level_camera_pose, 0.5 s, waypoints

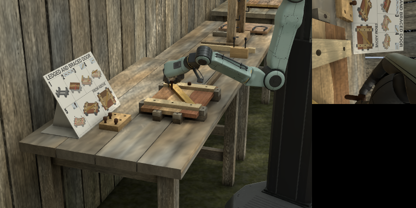R 68 737 2213, -6 69 72, -100 -4 -4, 4, tips 20 40 148, 21 72 150, 9 54 76, -14 52 68. Base. Camera 870, 0 36 93, 100 1 0
R517684803494569572400496496004t500500500i500500500m500500500r500500500 B500500500

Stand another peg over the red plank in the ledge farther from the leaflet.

R556684827531568566411497545000t501511496i502488496
